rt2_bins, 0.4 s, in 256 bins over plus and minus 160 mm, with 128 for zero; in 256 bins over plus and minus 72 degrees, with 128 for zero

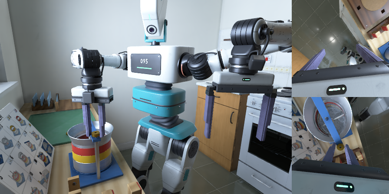R 462 71 204, -1 0 -100, -61 79 1, 38. L 270 470 274, 0 0 -100, 64 -77 0, 128. Base. Camera 750 609 484, -69 -68 -24, -70 71 1

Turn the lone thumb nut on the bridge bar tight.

0 128 128 128 128 128 128 208 128 128 128 128 128 128 0 128 128 128
